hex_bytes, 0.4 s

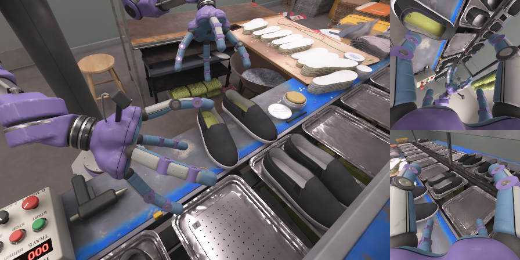R -5 320 217, 94 34 -2, -27 70 -66, 195, tips 0 -110 179, 110 0 179, 0 110 179, -111 0 179. L 61 306 558, 11 59 -80, 99 1 14, 195, tips 0 109 179, 110 0 179, 0 -110 179, -110 0 179. Camera 564, 1 74 67, 100 -1 0

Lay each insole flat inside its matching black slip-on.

done
